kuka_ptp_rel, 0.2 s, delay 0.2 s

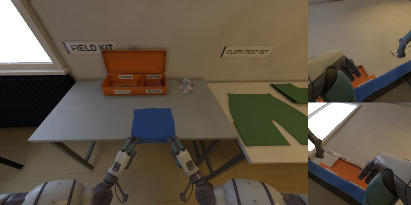R joints 44 59 -89 120 -95 -62 127, 473 -102 807, 80 40 -44, 39 20 90, 87, tips 21 4 153, 30 111 155, 5 111 155. L joints 46 59 -92 120 -95 -66 128, 470 111 810, 82 -38 -43, -39 17 -91, 84, tips 21 -6 153, 30 -110 155, 6 -110 155. Torso joints 482. Base. Head 0 45. Camera 195 0 1448, 71 0 -71, 0 -100 0

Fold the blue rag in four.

R: PTP_REL {A1 0.18, A2 -0.23, A3 0.14, A4 -0.49, A5 -0.41, A6 -0.07, A7 0.35}
R: GRIP(87.0)
L: PTP_REL {A1 0.10, A2 -0.24, A3 0.24, A4 -0.32, A5 0.10, A6 -0.08, A7 -0.01}
L: GRIP(87.0)
